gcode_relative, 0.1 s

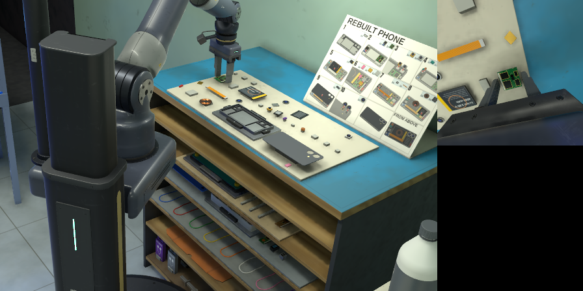R 632 -90 26, 0 0 -100, 58 81 0, 49. Base. Camera -1205 -588 879, 83 23 -51, 29 -95 6

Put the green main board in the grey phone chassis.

G91 G1 X-0.3 Y-0.6 Z-0.5 A0.0 B0.0 C0.0 S38.0
